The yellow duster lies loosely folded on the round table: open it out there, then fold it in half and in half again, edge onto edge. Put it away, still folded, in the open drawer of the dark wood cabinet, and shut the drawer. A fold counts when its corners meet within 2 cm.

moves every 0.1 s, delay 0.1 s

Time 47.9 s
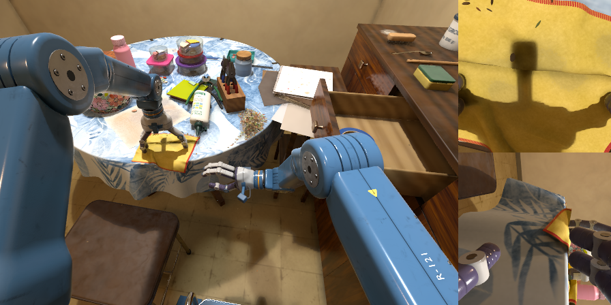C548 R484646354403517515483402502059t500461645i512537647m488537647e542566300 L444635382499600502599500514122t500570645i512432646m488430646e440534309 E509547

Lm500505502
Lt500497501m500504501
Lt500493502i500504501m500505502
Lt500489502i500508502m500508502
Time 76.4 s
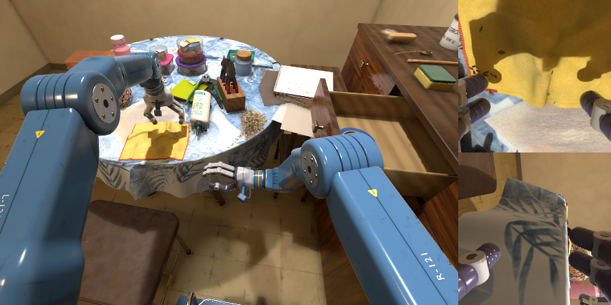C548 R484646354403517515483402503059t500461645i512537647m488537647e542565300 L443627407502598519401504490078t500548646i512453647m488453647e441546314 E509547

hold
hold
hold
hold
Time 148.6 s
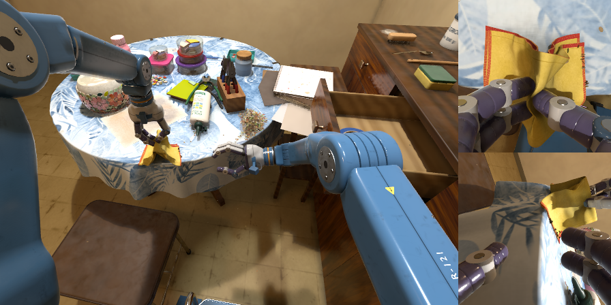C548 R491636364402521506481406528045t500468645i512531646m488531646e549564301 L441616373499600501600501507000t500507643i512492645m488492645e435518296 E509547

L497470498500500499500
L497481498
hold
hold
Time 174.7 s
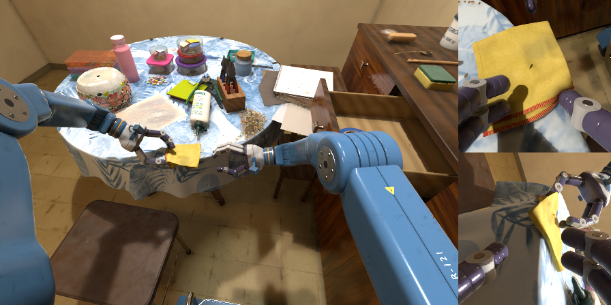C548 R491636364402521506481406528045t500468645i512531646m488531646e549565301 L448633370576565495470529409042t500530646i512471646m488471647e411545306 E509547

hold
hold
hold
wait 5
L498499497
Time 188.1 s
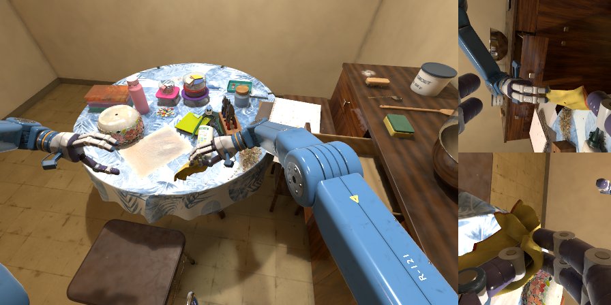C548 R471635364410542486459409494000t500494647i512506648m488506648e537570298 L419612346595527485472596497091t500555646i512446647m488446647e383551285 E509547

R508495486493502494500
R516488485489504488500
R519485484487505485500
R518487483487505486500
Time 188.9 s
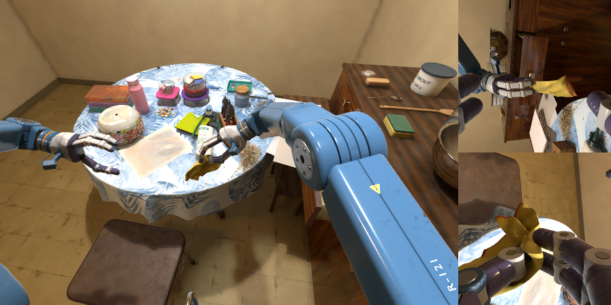C548 R480629361421559484439423515000t500494647i512506648m488506648e536554296 L419612346595527485472596497091t500555646i512446647m488446647e383551285 E509547

hold
R500500491499500500500
hold
hold
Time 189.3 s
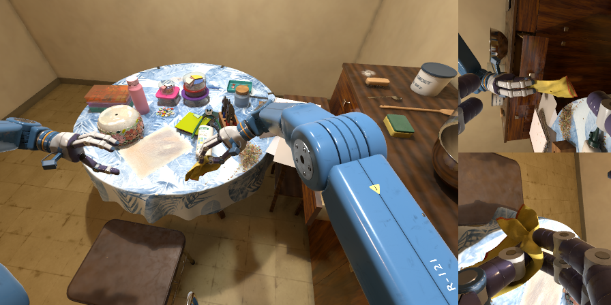C548 R480629361421559483438423516000t500494647i512506648m488506648e536554296 L419612346595527485472596497091t500555646i512446647m488446647e383551286 E509547

hold
hold
hold
hold
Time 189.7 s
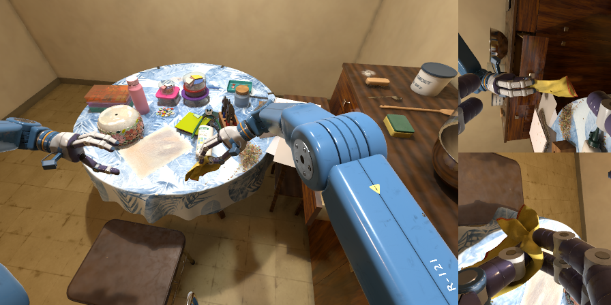C548 R480629361421559483438423516000t500494647i512506648m488506648e536554296 L419612346595527485472596497091t500555646i512446647m488446647e383551285 E509547

R499498493
hold
hold
hold
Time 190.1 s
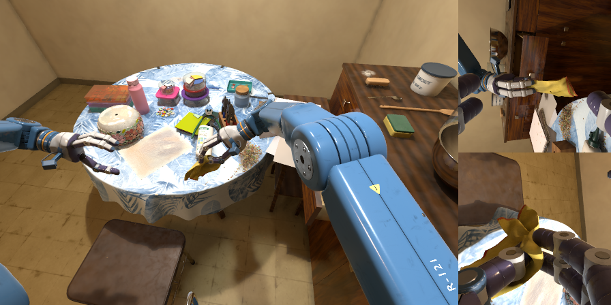C548 R480629361421560483438423516000t500494647i512506648m488506648e536554296 L419612346595527485472596497091t500555646i512446647m488446647e383551285 E509547

hold
hold
hold
hold
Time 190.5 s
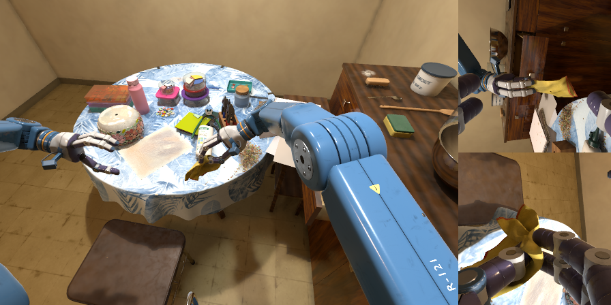C548 R480629361421559483438423516000t500494647i512506648m488506648e536554296 L419612346595527485472596497091t500555646i512446647m488446647e383551285 E509547

hold
hold
hold
hold
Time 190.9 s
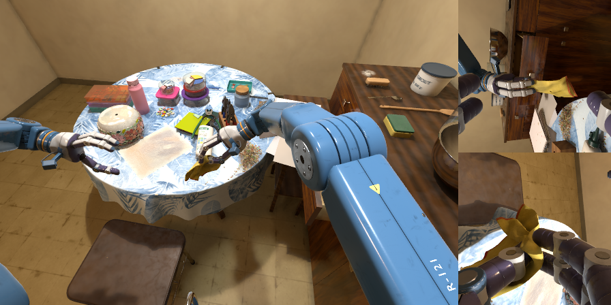C548 R480629361421559483438423516000t500494647i512506648m488506648e536554296 L419612346595527485472596497091t500555646i512446647m488446647e383551285 E509547

hold
hold
hold
hold
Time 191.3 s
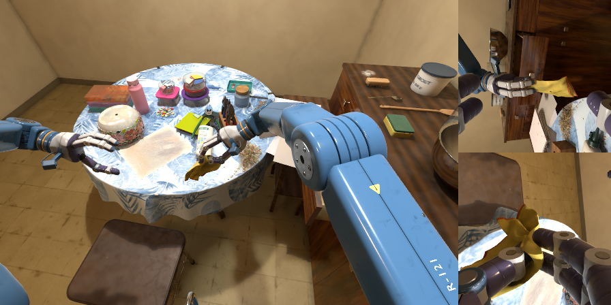C548 R480629361421559483438423516000t500494647i512506648m488506648e536554296 L419612346595527485472596497091t500555646i512446647m488446647e383551285 E509547

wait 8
R521495492495502495500
R541491491491504489500
R546487491489506486500
R538488489490506485500
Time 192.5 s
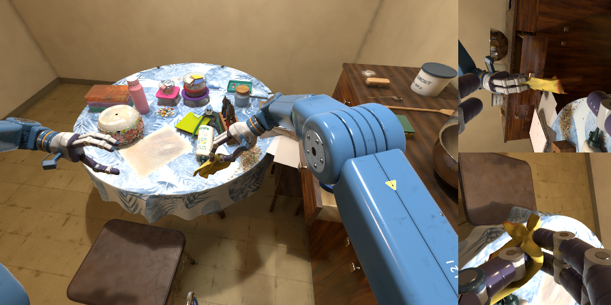C548 R493626361428567482431433526000t500494647i512506648m488506648e540548295 L419612346595527485472596497091t500555646i512446647m488446647e383551285 E509547

R530488488490506484500
R524488488491507483500
R521489489491507483500
R521488489491506483500
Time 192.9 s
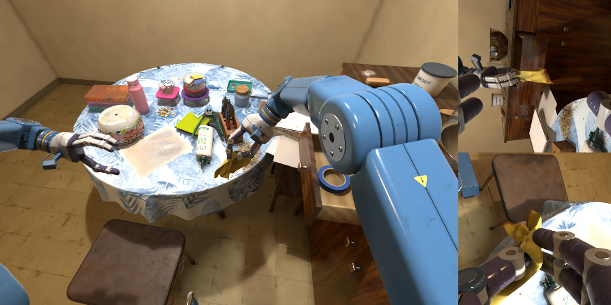C548 R505621359443580480421454540000t500494647i512506647m488506648e541540292 L420612346595527485472596497091t500555646i512446647m488446647e383551285 E509547

R522488489491506484500
R522488489492506484500
R521490488491507484500
R521491487491507484500
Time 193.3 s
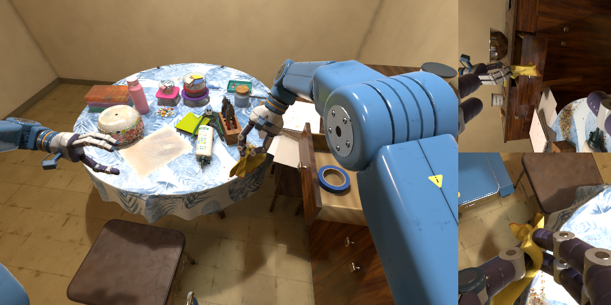C548 R515616357461589475418479553000t500494647i512506647m488506647e541536290 L419612346595527485472596497091t500555646i512446647m488446647e383551285 E509547

R522493487491505484500
R523493487492502485500
R523494487495494491500
R524494487498486497500
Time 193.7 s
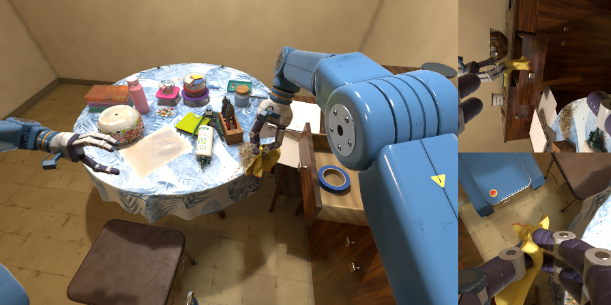C548 R525612356478593469416498555000t500494647i512506647m488506647e542536290 L419612346595527485472596497091t500555646i512446647m488446647e383551285 E509547

R525495487500482499500
R525495487501481499500
R524496487501481499500
R524495489501481500500
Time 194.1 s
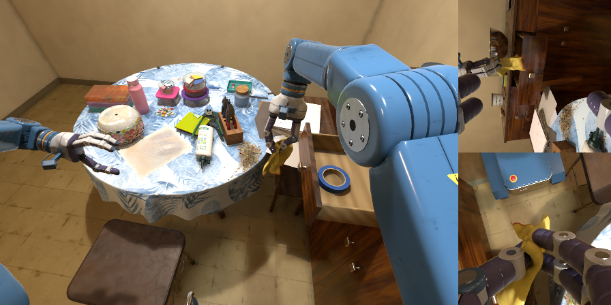C548 R535608355488594468405498531000t500494647i512506647m488506647e544533289 L419612346595527485472596497091t500555646i512446647m488446647e383551285 E509547

R525495490501481500500
R525495490501481499500
R525495491502481499500
R525494492502481499500
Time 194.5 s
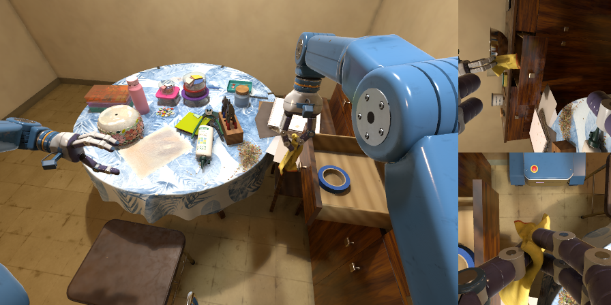C548 R547605354497595470400497504000t500494647i512506647m488506647e547530287 L419612346595527485472596497091t500555646i512446647m488446647e383551285 E509547

R524494494502481499500
R524495496502481499500
R524497497501481498500
R524497498500481497500
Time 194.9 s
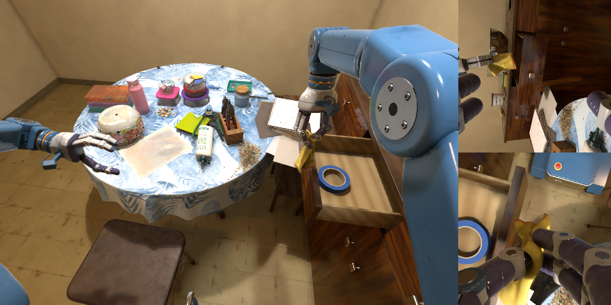C548 R557603355506596473403499477000t500494647i512506647m488506647e550527286 L419612346595527485472596497091t500555646i512446647m488446647e383551286 E509547

R524498498498482496500
R524500498496483495500
R524502499495482494500
R524503499495482494500
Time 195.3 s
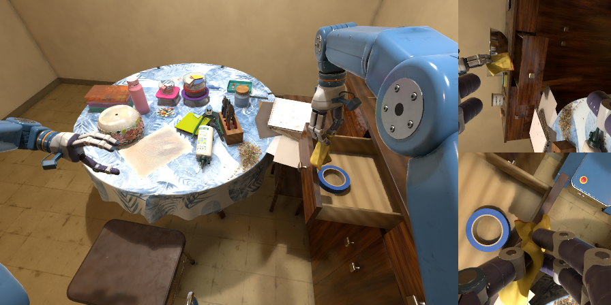C548 R568601357519595473412504452000t500494647i512506647m488506647e553530288 L419612346595527485472596497091t500555646i512446647m488446647e383551285 E509547

R523504498494482494500
R523505497494482494500
R523507497494482494500
R524507498495482494500
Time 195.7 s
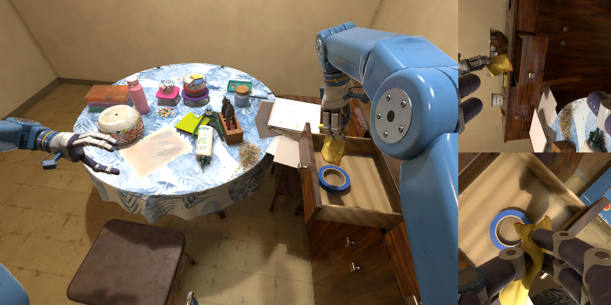C548 R579601361533591475428507431000t500494647i512506647m488506647e555534290 L419612346595527485472596497091t500555646i512446647m488446647e383551285 E509547

R523508498495482494500
R522508498494483494500
R522509499494482494500
R523510500495482493500
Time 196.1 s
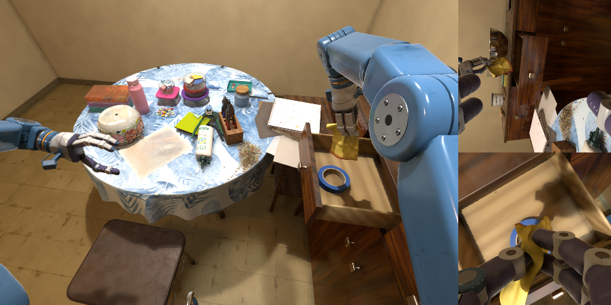C548 R589602365546587481449508415000t500494647i512506647m488506647e556537292 L419612346595527485472596497091t500555646i512446647m488446647e383551285 E509547

R524511503498485491500
R525511506502487488500
R526512509505488486500
R526513512506489485500
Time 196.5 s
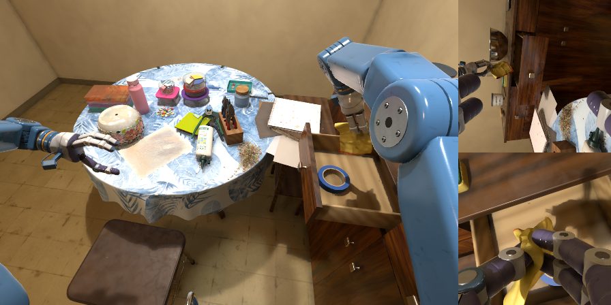C548 R600605372562578494469518407000t500494647i512506647m488506647e557538292 L419612346595527485472596497091t500555646i512446647m488446647e383551285 E509547

R525514514507490485500
R523514514507491486500
R515509507505494491500
hold
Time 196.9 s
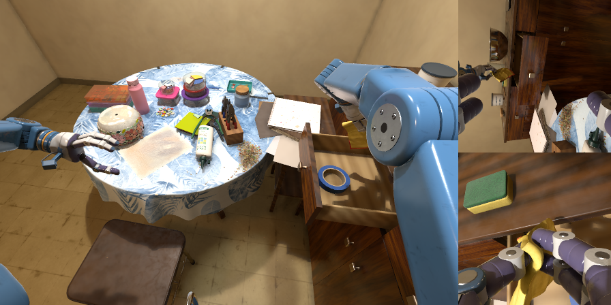C548 R610609380575566508484530406000t500494647i512506647m488506647e559542294 L419612346595528485472596496091t500555646i512446647m488446647e383551285 E509547

R499501493500499499500
hold
hold
hold
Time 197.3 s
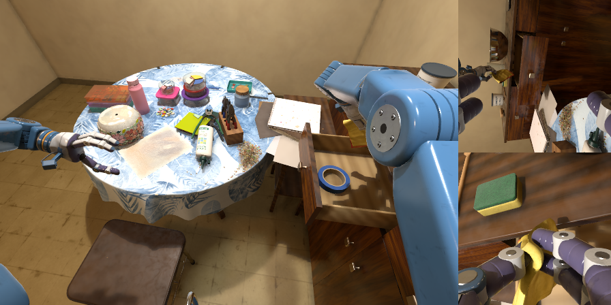C548 R610608382575565510485532407000t500494647i512506647m488506647e559542294 L420612346595527485472596497091t500555646i512446647m488446647e383551286 E509547

R500506490
hold
hold
hold
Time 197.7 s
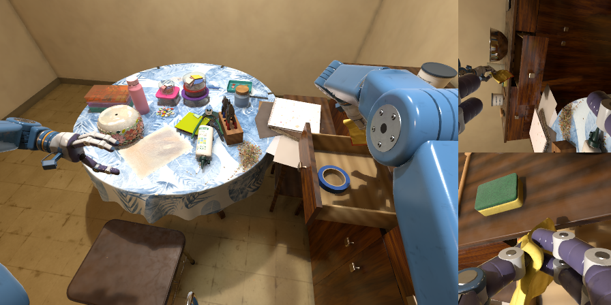C548 R610608382575565510485532407000t500494647i512506647m488506647e559542294 L419612346595527485472596497091t500555646i512446647m488446647e383551285 E509547

hold
hold
hold
hold
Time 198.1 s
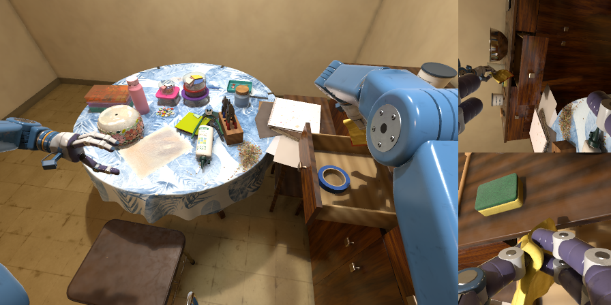C548 R610608382575565510485532407000t500494647i512506647m488506647e559542294 L419612346595527485472596497091t500555646i512446647m488446647e383551285 E509547

hold
hold
hold
hold
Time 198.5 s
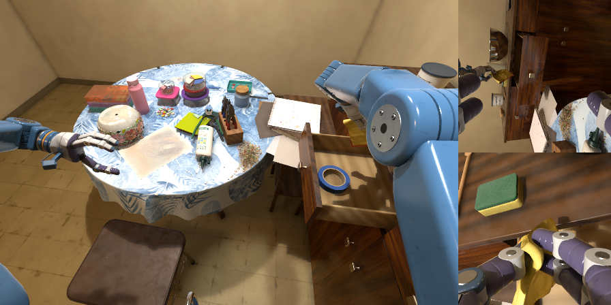C548 R610608382575565510485532407000t500494647i512506647m488506647e559542294 L419612346595527485472596497091t500555646i512446647m488446647e383551285 E509547

hold
hold
hold
hold
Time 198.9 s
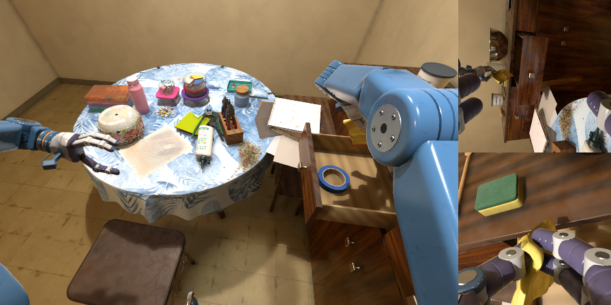C548 R610608382575565510485532407000t500494647i512506647m488506647e559542294 L419612346595527485472596497091t500555646i512446647m488446647e383551285 E509547

hold
hold
hold
hold
hold
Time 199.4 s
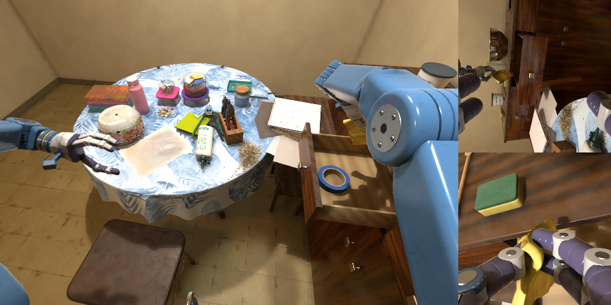C548 R610608382575565510485532407000t500494647i512506647m488506647e559542294 L419612346595527485472596497091t500555646i512446647m488446647e383551285 E509547

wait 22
R493520492498500499500
R488534494498500498500
R490544496499500497500
R498545496500499498500
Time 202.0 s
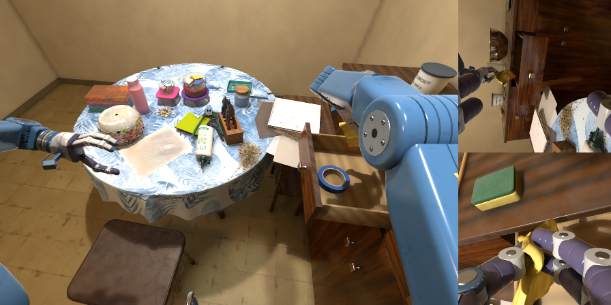C548 R607615383576564511485533407000t500494647i512506647m488506647e557550297 L419612347595528485472596497091t500555646i512446647m488446647e383551286 E509547

R507542492500498499500
R514538489500498499500
R518533487500498500500
R520531484499498500500
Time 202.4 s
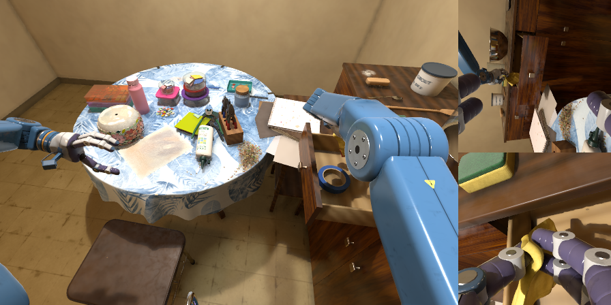C548 R610630385577562514487537408000t500494647i512506647m488506647e560559299 L419612346595528485472596497091t500555646i512446647m488446647e383551285 E509547

R517527480496499500500
R512525474494501500500
R507522470492502500500
R504519468492502501500
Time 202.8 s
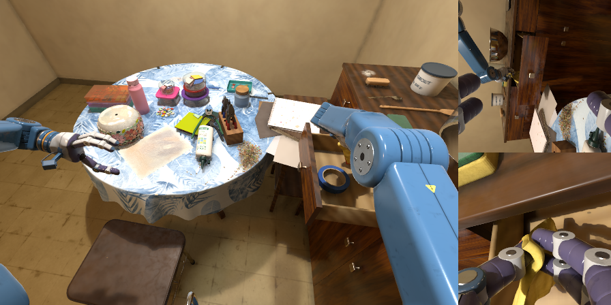C548 R617638382577562513487535407000t500494647i512506647m488506647e564562299 L419612346595527485472596497091t500555646i512446647m488446647e383551285 E509547

R503518467492501501500
R504517467492501501500
R504516468492501500500
R504514470492501500500
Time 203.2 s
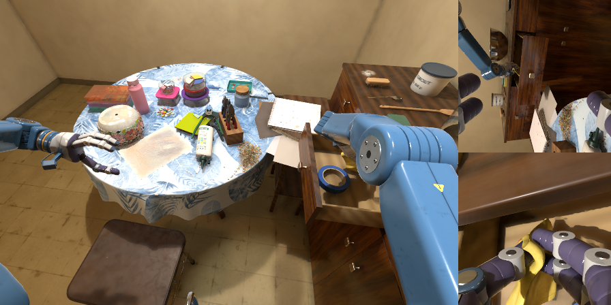C548 R620643374577564506485527405000t500494647i512506647m488506647e565559299 L419612346595527485472596497091t500555646i512446647m488446647e383551285 E509547

R504512470493500501500
R504511470494500501500
R504510470494500501500
R504510472494500501500
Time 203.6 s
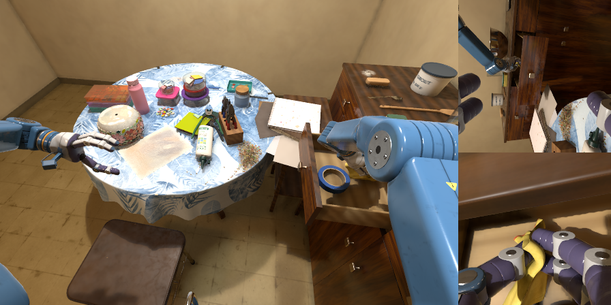C548 R621649364576565500485518403000t500494647i512506647m488506647e567556298 L419612346595527485472596497091t500555646i512446647m488446647e383551285 E509547

R503510475495501500500
R501511476496501500500
R499511476496500501500
R498510478496500501500
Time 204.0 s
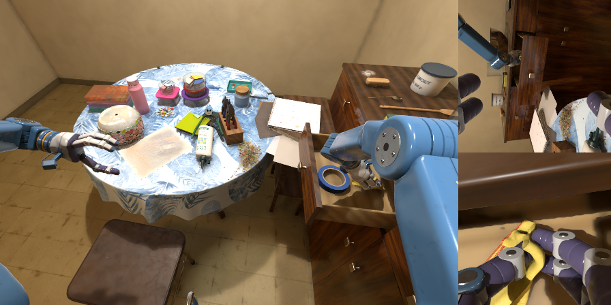C548 R622654354575566496485511402000t500494647i512506647m488506647e569555297 L419612346595527485472596497091t500555646i512446647m488446647e383551285 E509547

R498511478496500500500
R498511478496500500500
R497512478496500500500
R497511480496501501500
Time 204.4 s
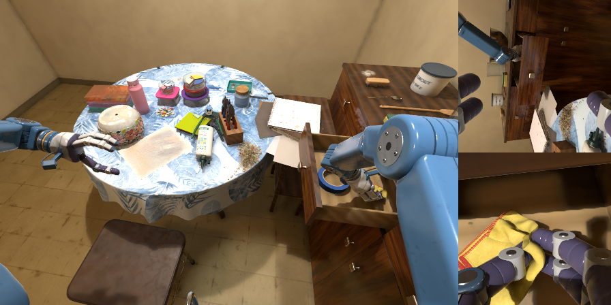C548 R621659345575566492485505401000t500494647i512506647m488506647e569555297 L419612346595527485472596497091t500555646i512446647m488446647e383551285 E509547

R498507486
R499501494499500500500
hold
hold
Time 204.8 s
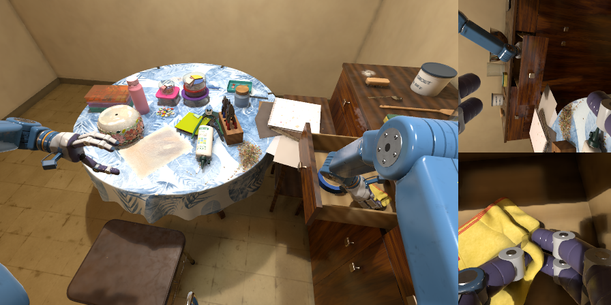C548 R620662342574566489484502401000t500494647i512506647m488506647e569556297 L419612346595527485472596497091t500555646i512446647m488446647e383551285 E509547

hold
hold
R501498496t500518491
R500498495t500510494i500493496m500493496
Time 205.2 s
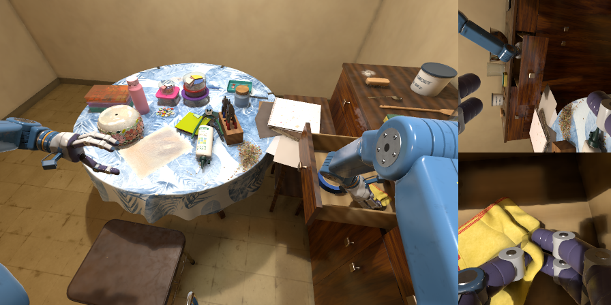C548 R620662342574566489484502401000t500494647i512506647m488506647e569555297 L419612346595527485472596497091t500555646i512446647m488446647e383551285 E509547

R500499495t500495498i500506499m500506499
R500499496t500485499i500515499m500515499
R500499496t500483500i500516500m500516500
Rt500486500i500513500
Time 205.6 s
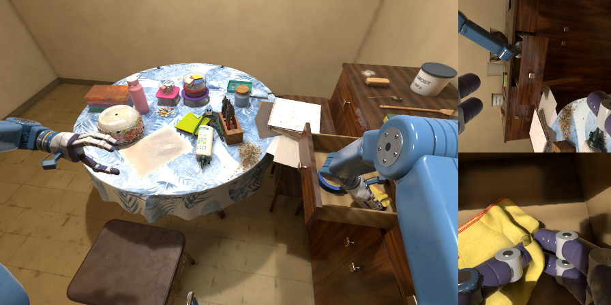C548 R620662341574566489484502401010t500486645i512513646m488513646e569555297 L419612346595527485472596497091t500555646i512446647m488446647e383551285 E509547

R499497497t500494500i500506500m500506500
R497495497t500497500i500503500m500503500
R493490498t500499500
R489484500t500498500i500503500m500503500
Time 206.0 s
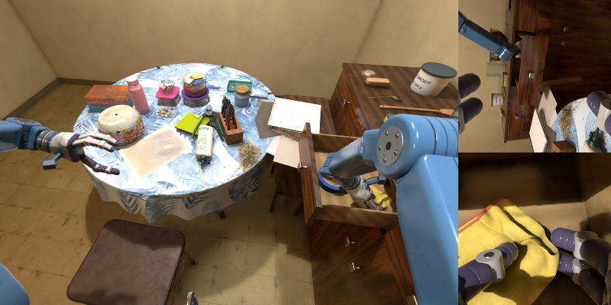C548 R619661340574566489484502401029t500476645i512522646m488522646e568553297 L419612346595527485472596497091t500555646i512446647m488446647e383551285 E509547

R487480501t500498500i500502500m500502500
R487480503t500497500i500503500m500503500
R485481508501500500500
R484482514t500496500i500504500m500504500
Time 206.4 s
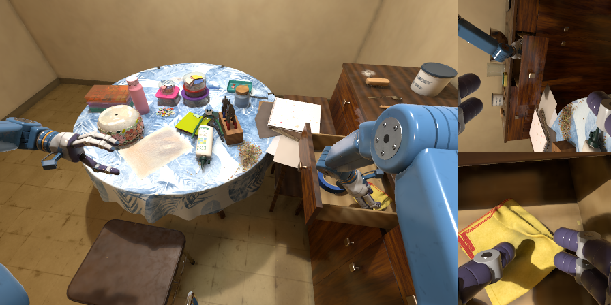C548 R614654342574566490485502401034t500474646i512525647m488525646e563548296 L420612346595527485472596497091t500555646i512446647m488446647e383551286 E509547

R483483519502500500500
R482484522502500501500t500496500i500504500m500504500
R482484523502500501500
R483486520
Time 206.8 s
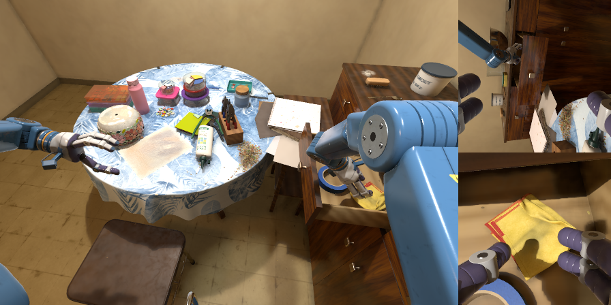C548 R607647351574567491484504401041t500470646i512529647m488529647e557548296 L420612346595527485472596497091t500555646i512446647m488446647e383551285 E509547

R489490512
hold
hold
L499497495
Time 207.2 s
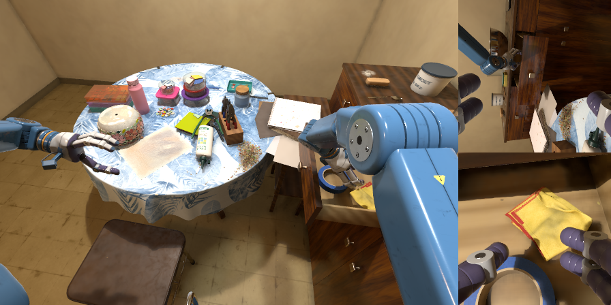C548 R603644356574567491484505401044t500469646i512530647m488530647e555549297 L420612346595527485472596497091t500555646i512446647m488446647e383551285 E509547

hold
R500499498501500500500
R501499498506506502500
R503498498515517506500
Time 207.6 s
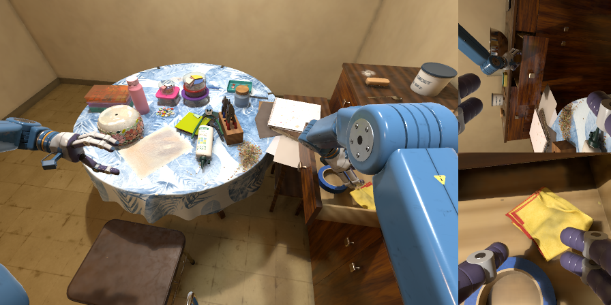C548 R603644357573568491481508402044t500469646i512530647m488530647e556549297 L420612346595527485472596497091t500555646i512446647m488446647e383551285 E509547

R504497499522526509500
R504497499524529510500
R504498498524529510500
R504498498523529509500
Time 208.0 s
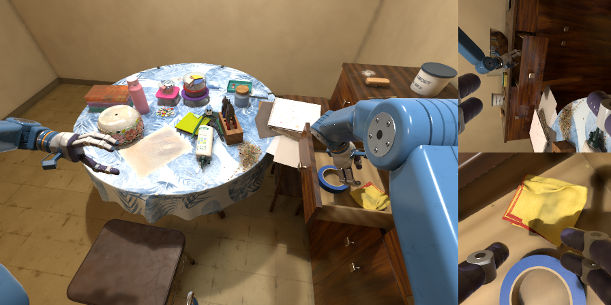C548 R605644357558581490443532425044t500469646i512530647m488530647e562545295 L419612346595527485472596497091t500555646i512446647m488446647e383551285 E509547

R504499498522531507500
R504498498521533505500
R503499498519533503500
R503499498519535502500
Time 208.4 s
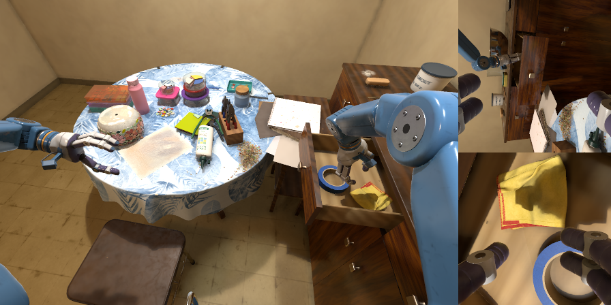C548 R606644358547588491414543471044t500469646i512530647m488530647e567543294 L419612346595527485472596497091t500555646i512446647m488446647e383551285 E509547

R503499498519534502500
R503499498519534502500
R503499498519535501500
R504500498518536498500
